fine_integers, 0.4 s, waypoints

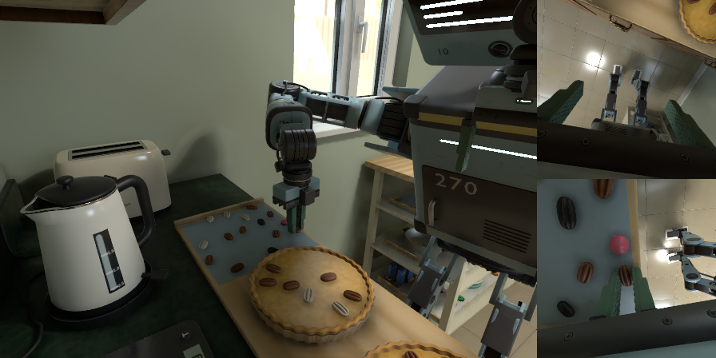R 417 -280 26, -1 -1 -100, -100 0 1, 17. L 339 82 251, 0 0 -100, 0 -100 0, 110. Base. Camera 875 185 413, -58 -73 -37, -78 63 -1
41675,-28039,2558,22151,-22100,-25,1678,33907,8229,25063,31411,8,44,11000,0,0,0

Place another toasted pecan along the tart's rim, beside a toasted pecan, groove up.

42299,-26319,5814,22344,-21939,7,0,33913,8238,25063,31411,9,44,11000,-13,-19,0
